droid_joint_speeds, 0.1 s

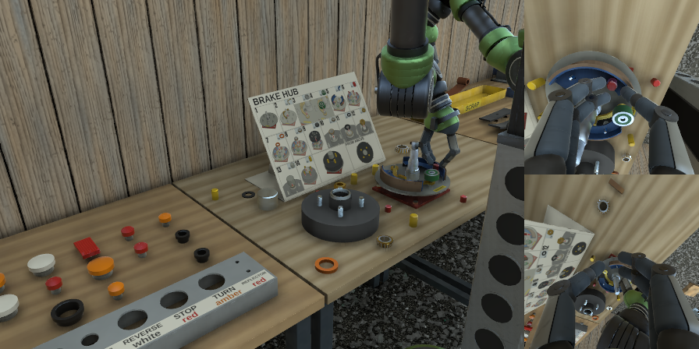R joints 18 -14 137 32 -96 135, 379 -259 283, 0 0 -100, -80 -60 0, 18, tips 0 -18 145, 12 17 147, -12 17 146. L joints -61 6 83 35 -104 66, 223 -157 90, 4 -3 -100, -100 -3 -4, 16, tips 0 21 146, 12 -16 147, -12 -8 145. Torso joints 837. Base. Camera -429 914 618, 73 -54 -43, -61 -79 -5

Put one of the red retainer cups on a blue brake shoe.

[-0.01, 0.01, -0.02, -0.01, 0.00, 0.01, 0.86, 0.000, 0.000, 0.000, 0.000, 0.000, 0.000, 0.000, 0.000, 0.000, 0.10, 0.19, -0.27, 0.03, -0.14, -0.04, 0.86, 0.000, -0.032, -0.001, 0.000, 0.000, 0.000, 0.000, -0.029, 0.005, 0.000, 0.000, 0.000, 0.00]
